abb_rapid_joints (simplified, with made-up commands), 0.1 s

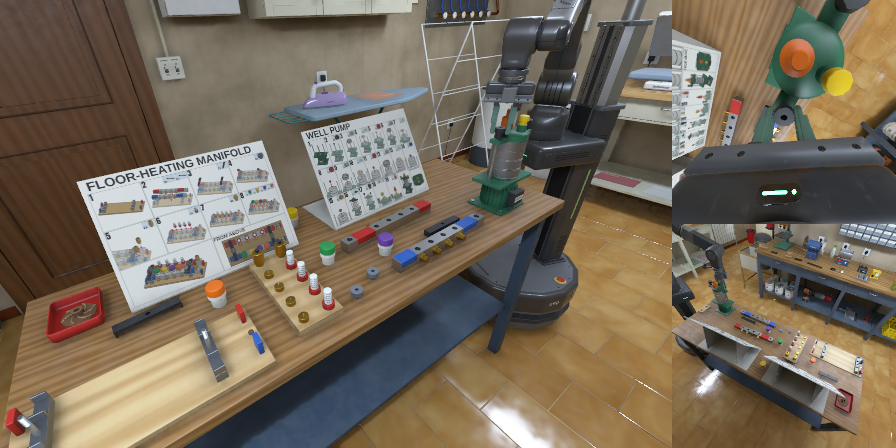R joints -42 37 74 0 69 167, 506 310 1038, 0 0 -100, -81 58 0, 27. Torso joints 486. Base. Camera 1131 1086 1297, -16 -84 -52, -98 21 -4
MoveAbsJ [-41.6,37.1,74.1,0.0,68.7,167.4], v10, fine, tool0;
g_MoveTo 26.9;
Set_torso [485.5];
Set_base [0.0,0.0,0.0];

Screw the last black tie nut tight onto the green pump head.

MoveAbsJ [-41.6,37.1,74.1,0.0,68.8,167.4], v10, fine, tool0;
g_MoveTo 42.9;
Set_base [0.0,-0.1,0.0];
